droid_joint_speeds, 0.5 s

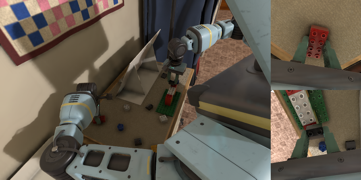R joints 126 28 -105 102 94 -78 -43, 494 -107 109, 1 0 -100, 91 42 0, 30. L joints 100 49 -81 83 79 -84 -82, 567 339 31, 0 0 -100, -90 43 0, 30. Torso joints 394. Base. Camera 51 396 668, 63 -36 -69, -55 -83 -7

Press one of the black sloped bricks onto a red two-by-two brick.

[-0.01, 0.05, 0.00, 0.08, -0.03, 0.01, -0.11, 0.99, 0.00, 0.00, 0.00, 0.00, 0.00, 0.00, 0.00, 1.00, 0.000, 0.000, 0.000, 0.000]
